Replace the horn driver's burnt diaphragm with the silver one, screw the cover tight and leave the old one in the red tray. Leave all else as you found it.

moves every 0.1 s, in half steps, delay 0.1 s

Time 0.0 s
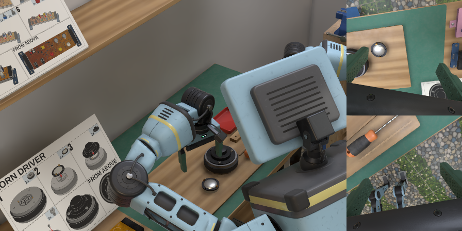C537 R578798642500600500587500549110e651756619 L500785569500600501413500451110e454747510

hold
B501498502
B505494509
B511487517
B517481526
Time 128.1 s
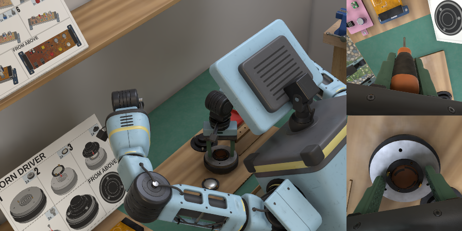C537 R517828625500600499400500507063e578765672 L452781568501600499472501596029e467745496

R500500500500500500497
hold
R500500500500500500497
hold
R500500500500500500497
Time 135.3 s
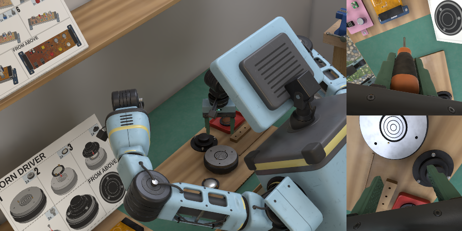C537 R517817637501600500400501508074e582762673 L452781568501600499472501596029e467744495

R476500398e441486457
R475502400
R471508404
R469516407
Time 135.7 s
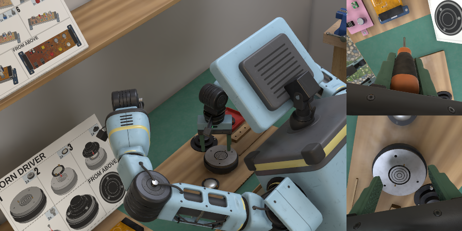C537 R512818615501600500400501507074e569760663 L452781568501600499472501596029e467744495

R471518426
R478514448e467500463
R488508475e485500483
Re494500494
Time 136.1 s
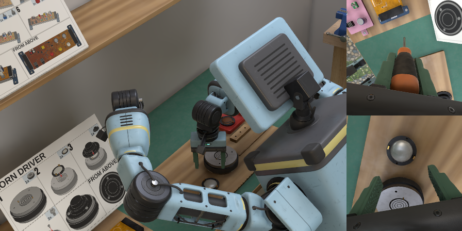C537 R506821601501600500400501508074e561761655 L452781568501600499472501596029e467744495

R500500500
R500500500
Le500508504
R501516490500502502500
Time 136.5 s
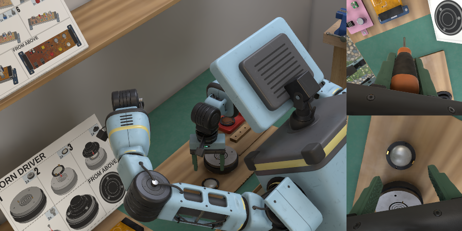C537 R506821601501600500400501508074e560762655 L452781568501600499472501596029e467744495

R504536478
R504548476
R503554484
R500546494
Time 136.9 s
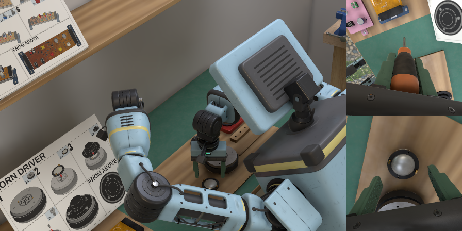C537 R507829597500600500400500508074e558767653 L452781568501600499472501596029e467745496

R500532498
R500518500
R500506500
hold
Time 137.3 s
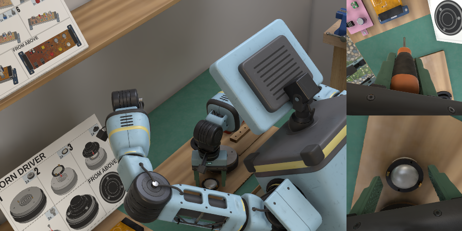C537 R507835596500600500400500508074e558770653 L452781568501600499472501596029e467745496

R500500500500500500497
hold
R500500500500500500497
hold
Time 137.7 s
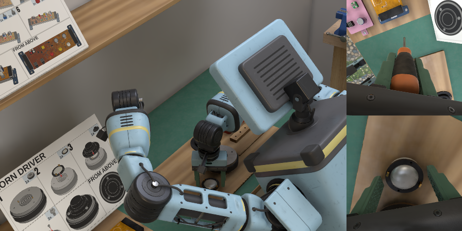C537 R507835596500600500400500508068e558770653 L452781568501600499472501596029e467745496

R500500500500500500497
hold
R500500500500500500497
hold
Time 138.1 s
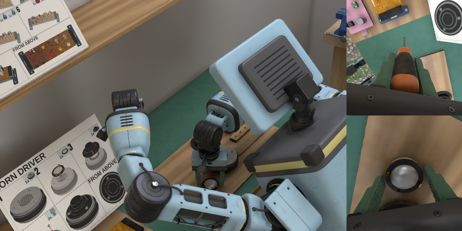C537 R507835596500600500400500508062e558770653 L452781568501600499472501596029e467745496

R500500500500500500497
hold
R500500500500500500497
hold
R502500500500500500497
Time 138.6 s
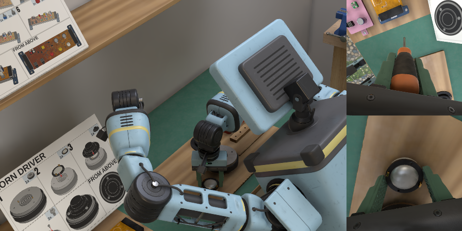C537 R507835596500600500400500508059e558770653 L452781568501600499472501596029e467745496

hold
R500500500
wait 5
R500500502
hold
hold
hold
R500474500e504480500 Le500500502
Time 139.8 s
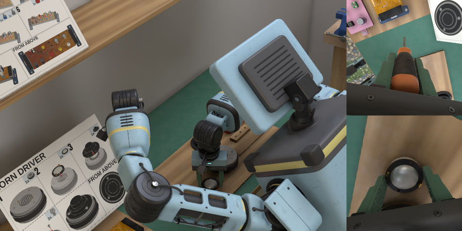C537 R507835597500600500400500508058e558770653 L452781568501600499472501596029e467745496

R502450502e506468502
R503440508e514464507
R509448519
R515466541
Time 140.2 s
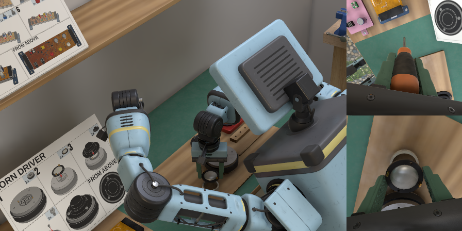C537 R508824599500600500400500508058e560763655 L452781568501600499472501596029e467745496

R523484562
R530496580
R535500591e566498559
R532500583
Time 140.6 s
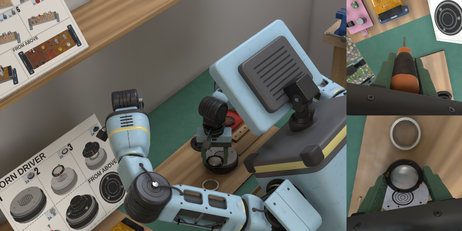C537 R513822615500600500400500508058e571763666 L452781568501600499472501596029e467745496

R525500566
R517510543
R508514523
R503510508
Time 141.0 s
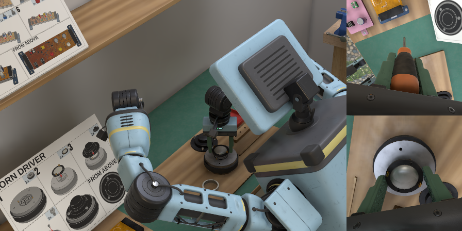C537 R517824625500600500400500508058e579764672 L452781568501600499472501596029e467745496

hold
hold
R500502500
R500506500
R500510500
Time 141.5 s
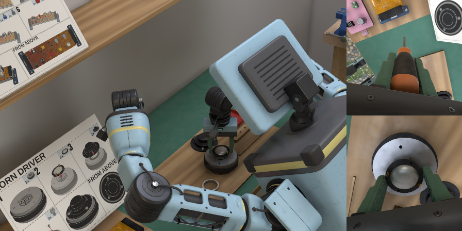C537 R517825625500600500400500508058e579765672 L452781568501600499472501596029e467745496

R498510500
R498510500
R500512500
R500512500
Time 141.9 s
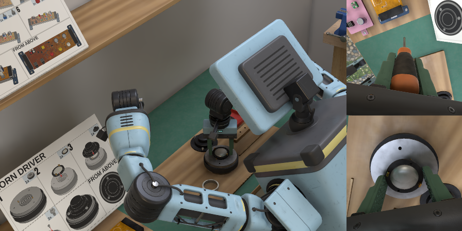C537 R517827625500600500400500508058e578766672 L452781568501600499472501596029e467745496

R500512500
R500510500
R500500500
hold
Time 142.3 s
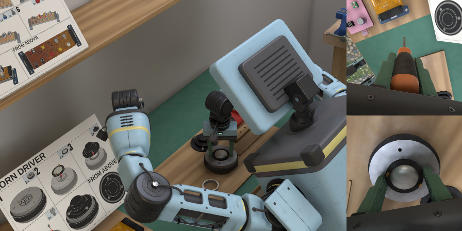C537 R517828625500600500400500508058e578767672 L452781568501600499472501596029e467745496

hold
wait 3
R500498500500500500512
hold
hold
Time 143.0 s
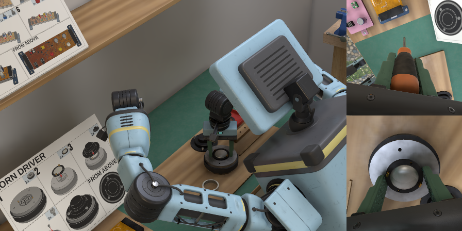C537 R517828625500600500400500508068e578767672 L452781568501600499472501596029e467745496

hold
R500498500
R500482502
R500464504
R495464516
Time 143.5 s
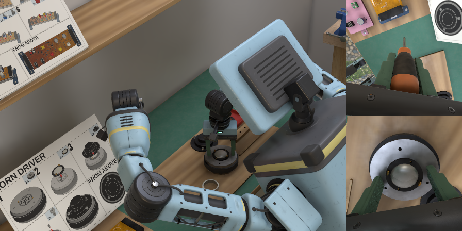C537 R517825625500600500400500508070e579765672 L452781568501600499472501596029e467745496

R488474533
R480486555
R473496572
R470502582e506504504
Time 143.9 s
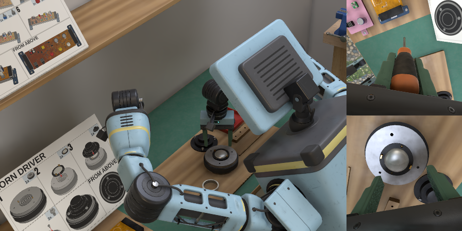C537 R514820634500600500400500508070e581765673 L452781568501600499472501596029e467745496

R468500586e502502502
R468500586500500500500e496506500
R470500580e494510500
R477502560e492508497
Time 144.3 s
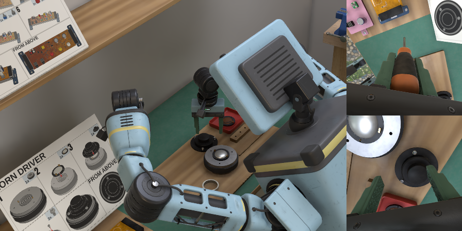C537 R507820652500600499400500508070e581766673 L452781568501600499472501596029e467745496

R485500541e494502498
R493500519
R498500506
hold
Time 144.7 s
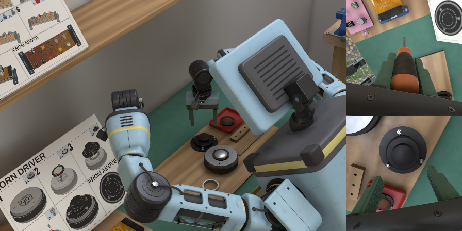C537 R504820660500600499400500508070e580767673 L452781568501600499472501596029e467745496

hold
R497518484500498500493
R494536469500498500492
R496546472
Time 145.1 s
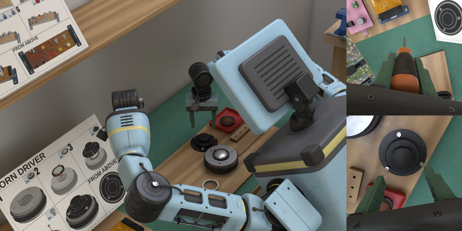C537 R503824656500600500400500507062e579769672 L452781568501600499472501596029e467745496

R497546486
R500540494
R500530498
R500514500
